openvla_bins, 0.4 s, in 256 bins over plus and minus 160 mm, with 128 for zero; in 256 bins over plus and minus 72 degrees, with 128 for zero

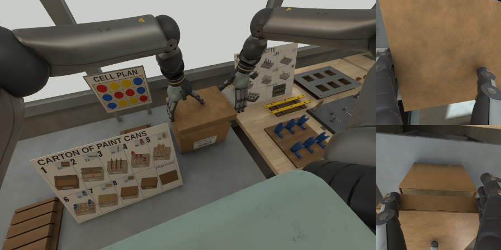R 194 -120 664, -16 65 74, 48 71 -52, 126, tips 0 -75 145, 23 74 147, 0 74 147, -23 74 147. L -8 -71 603, 20 54 82, 91 -40 4, 126, tips 0 76 145, 23 -74 147, 0 -74 147, -23 -74 147. Base. Camera 660, 0 -61 -79

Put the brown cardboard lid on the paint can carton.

128 129 130 127 128 128 254 128 128 128 128 128 128 128 128 128 128 128 128 128 129 130 126 128 128 255 128 128 128 128 128 128 128 128 128 128 128 128 128 128 128
